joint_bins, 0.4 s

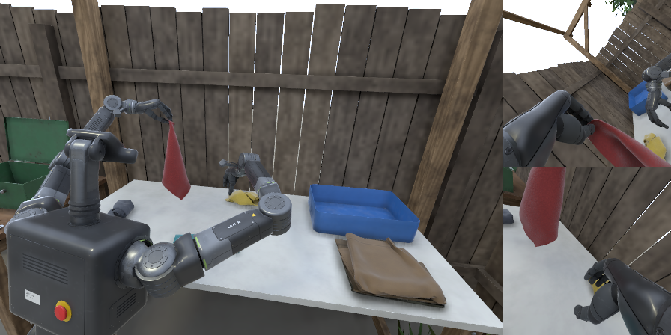R joints 120 45 -93 83 112 -56 -1, 625 -155 168, 0 23 -97, 76 63 14, 52, tips 15 14 125, 21 81 125, 4 80 125, -12 81 121, -28 82 110. L joints 121 38 -55 67 116 -60 -31, 621 140 463, 48 -55 -69, -25 66 -71, 0, tips 16 -39 124, 19 -56 127, 3 -53 127, -13 -48 122, -28 -49 109. Torso joints 145. Base. Camera -274 -547 641, 89 28 -35, 31 -95 4

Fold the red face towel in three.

128 128 128 128 128 128 128 137 128 128 128 128 128 128 128 128 128 128 128 128 128 128 128 127 105 132 110 130 126 117 0 128 128 128 128 128 128 128 128 128 128 128 128 128 128 128 128 127 128 142
